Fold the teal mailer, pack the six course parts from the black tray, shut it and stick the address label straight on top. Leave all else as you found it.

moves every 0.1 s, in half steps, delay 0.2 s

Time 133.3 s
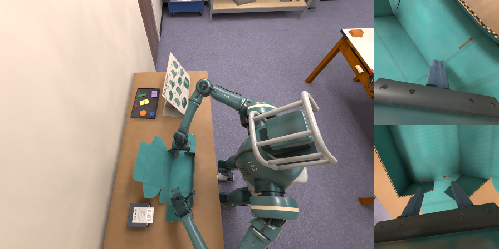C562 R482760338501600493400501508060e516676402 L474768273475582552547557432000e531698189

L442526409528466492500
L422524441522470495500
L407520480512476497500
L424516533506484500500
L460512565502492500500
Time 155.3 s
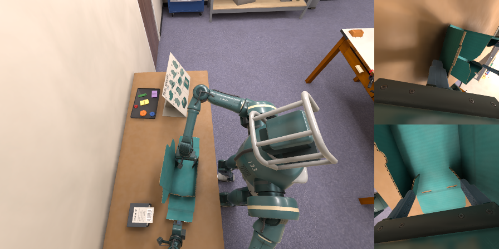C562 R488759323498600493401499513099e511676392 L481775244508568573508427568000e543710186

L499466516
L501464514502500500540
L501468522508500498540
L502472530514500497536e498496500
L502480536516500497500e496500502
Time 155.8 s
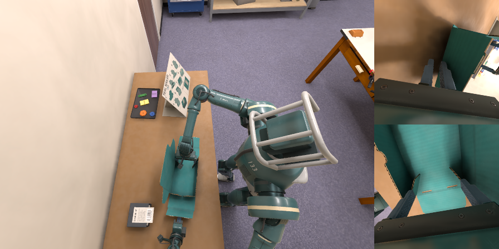C562 R488759323499600493401500512099e511676392 L482770247507566574507425566023e544708184

L502484538514500499500
L503484544508496502500
L501482548500492506500
L499484548492490508500
L497486548490490509500
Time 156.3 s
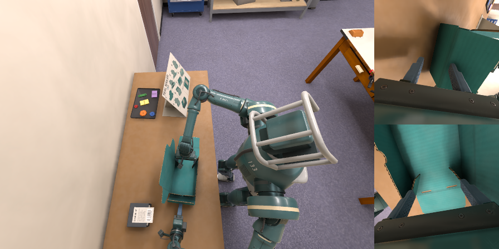C562 R488759323498600493401499513099e511676392 L483764257506558581506419558055e544707184

L493484549487488511500
L491486547481486513500
L487492547475484518500
L483500547471484518500
L482510541465486518500
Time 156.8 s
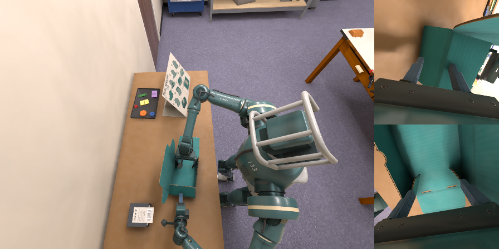C562 R488759323498600493401499513099e511676392 L482760269490568573508428569055e542704184

L480520529459488520500
L479530515455490521500
L477536509451490523500
L476540505451490525500
L478542503453492525500
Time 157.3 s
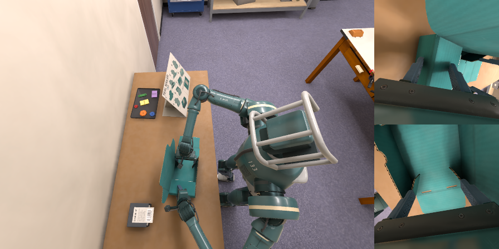C562 R488759323498600493401499513099e511676392 L477763277470584545511457589055e531706191

R502516504 L482540501453496519500
R502512504 L486534499453498513486
R502506504 L492520492468498506500
R502504504 L495510486486498503472
R502504502 L497504484498500500500
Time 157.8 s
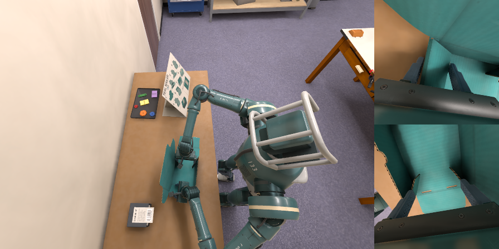C562 R488759323499600493401500513099e511676392 L473772278454588507511498599050e522712204

L497504484500502500490
L497504486502502502490
L497504482500500502472
L497506482e505492490
hold
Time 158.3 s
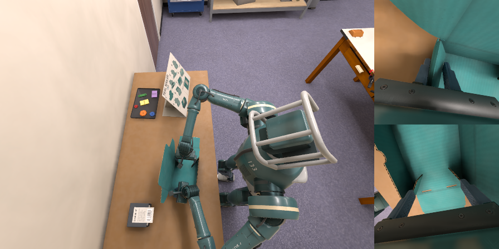C562 R488759323499600493401500513099e511676392 L473772275454588505511500599022e523711202

L498504494
hold
hold
L498504496
hold
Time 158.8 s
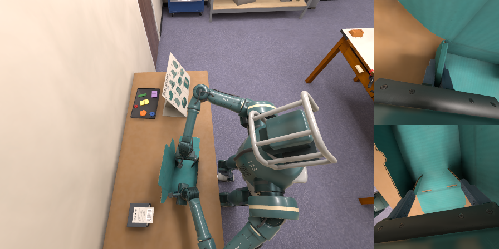C562 R488759323499600493401500513099e511676392 L473773273454588505511500599008e523710201

hold
hold
hold
hold
L498516496500498500507
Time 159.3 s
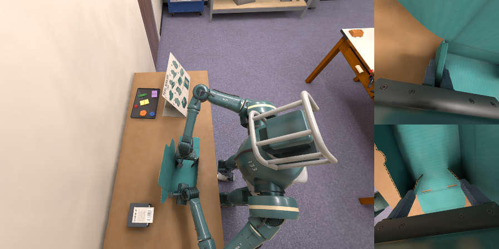C562 R488759323499600493401500513099e511676392 L473773273454588505512501599008e523710201

L498528496
L498536496
L498542496
L500546496
L498550496
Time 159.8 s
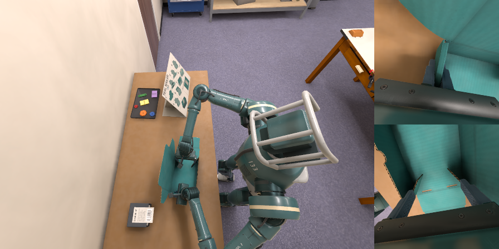C562 R488759323499600493401500513099e511676392 L473773273453588505511501599009e523711201

L498548496500500500507
hold
L496538496
L496530496
hold
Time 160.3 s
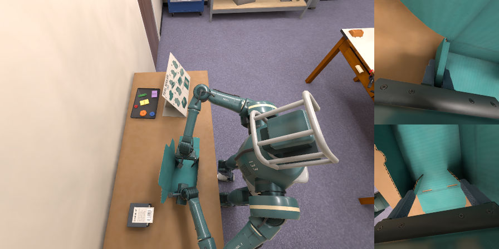C562 R488759323499600493401500513099e511676392 L473774273456590504511501599010e523711202

hold
R500496500 L496534496500500508514
R500482500500500500460 L496538496500500508506
R498464500500500500460
R496458508498506500460
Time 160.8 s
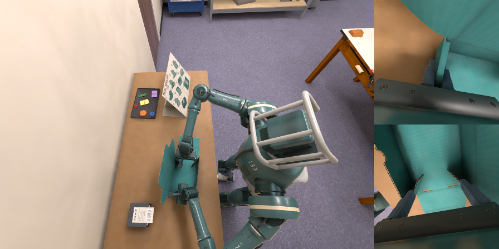C562 R489758323499600493401500513099e511675393 L473775273456590504511501599017e523711202

R501472550496534500460 L494536496501498510500
R508492594496566498460e547480585
R511504618494582498460
R511508618494584498460 L494534494501498512485
R511512614496586496460 L494528494
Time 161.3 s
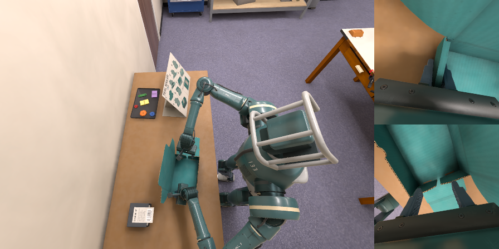C562 R490751336496600491410500543054e521670408 L473775273458591505511500599015e523711202

R510518604500586494460 L494524494
R510524592506586492500 L494522496
R509530586507586488500e534508528
R507532582507586486500
R507532576507582488500
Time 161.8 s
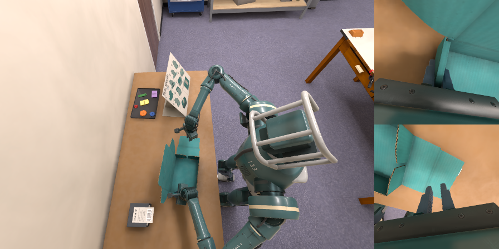C562 R494755364494600495467503594009e536673425 L473775273458591505511500599009e523711202

R505522548506552492500
hold
R498502500
hold
hold
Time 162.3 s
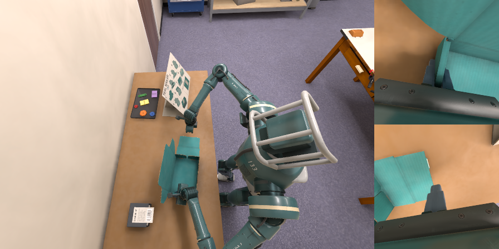C562 R495760377500600500513500599000e540675428 L473775273458591505511500599009e523711202

R498502498500500500500
R496518500
R494548500502500500500
R494568502
R494574502502500498500e479542489
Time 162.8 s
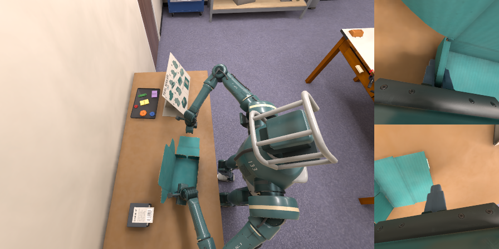C562 R495765377500600500513500599000e539676427 L473775273458591505511500599009e523711202

R496564502e485540489 Le512516497
R496548500502500500500
R495528490
R497512478
R496510472
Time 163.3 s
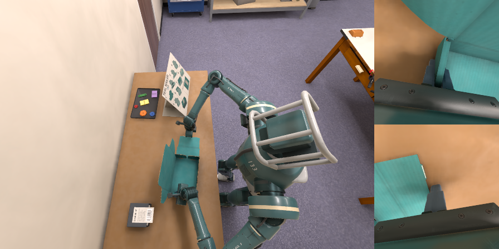C562 R494778378500600502513497599000e535684424 L473775273458591505511500599009e523711202

R496510472
R497508480
R499504486
hold
R497502484
R497498484
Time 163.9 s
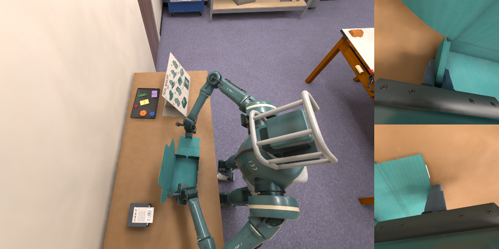C562 R494778376500600504514496599000e533684423 L473775273458591504511500599009e523711202

R497492486
R499484484
R499480484494500500500 L494522498
R499476482492500500500
R497472480490498501500
R497470478490498501500
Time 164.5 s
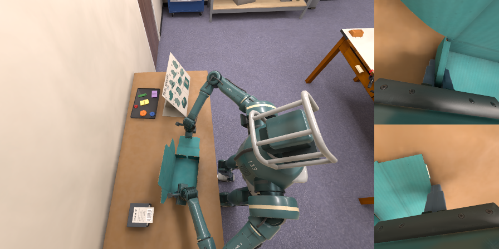C562 R494775375500600503514497599000e534683424 L473775273458591504511501599009e523711202

R496470474488500501500
R496470470488500501500
R494470464486498501500
R493472458486498501500
R493476454486500501500
